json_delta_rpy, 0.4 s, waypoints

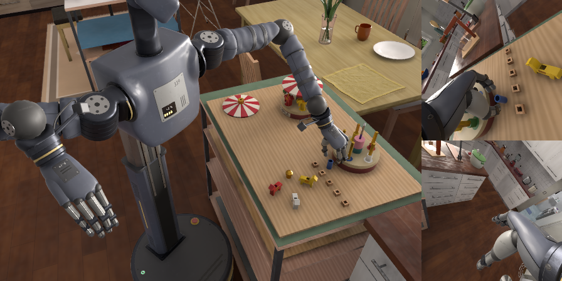R 304 -408 1329, 0 0 -100, 100 0 0, 96, tips 15 -12 123, 21 106 124, 4 106 125, -13 107 122, -28 104 102. L 498 430 930, 2 10 -99, -98 20 0, 38, tips 15 -20 124, 24 -73 125, 7 -74 125, -10 -40 66, -22 -39 60. Base. Camera 796 -569 1903, -51 54 -67, 76 65 -5

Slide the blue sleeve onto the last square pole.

{"right": {"position": {"x": 0.1, "y": 0.2, "z": 0.0}}, "left": {"position": {"x": -0.6, "y": 0.5, "z": -19.5}, "rotation": {"roll": 0.3, "pitch": 0.4, "yaw": 0.0}, "grip": 0.24, "thumb": {"thumb_x": 0.1, "thumb_y": -7.6, "thumb_z": 0.0}, "index": {"index_x": 0.4, "index_y": 8.8, "index_z": 0.0}, "middle": {"middle_x": -0.5, "middle_y": 8.7, "middle_z": 0.0}, "ring": {"ring_x": -0.1, "ring_y": 0.0, "ring_z": -0.1}, "little": {"little_x": 0.3, "little_y": 0.1, "little_z": 0.0}}, "base": {"forward": 0.1, "left": 0.0, "turn_left": 0.0}}
